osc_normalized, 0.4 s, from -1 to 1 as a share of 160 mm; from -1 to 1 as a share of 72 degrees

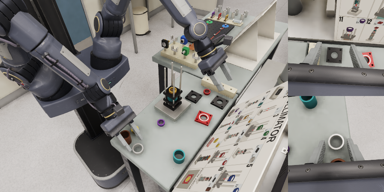R 515 -56 41, 63 5 -78, 8 -100 0, 47. L 607 333 116, 65 7 -76, 10 -99 0, 61. Base. Camera 834 -220 630, -56 41 -72, 67 74 -9

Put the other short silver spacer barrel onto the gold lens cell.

[0.001, -0.002, -0.122, 0.000, 0.000, 0.000, 0.15, 0.000, 0.000, 0.000, 0.000, 0.000, 0.000, -0.11, 0.000, 0.000, 0.000]
